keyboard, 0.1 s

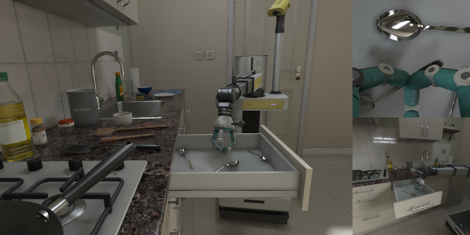R 177 382 874, -16 90 -41, -97 -22 -9, 2, tips 0 -11 132, 6 3 130, -8 5 132. Camera 1198, -1 25 97, 100 4 0

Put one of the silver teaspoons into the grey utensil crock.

> r11 x2 middle 1 -1 0
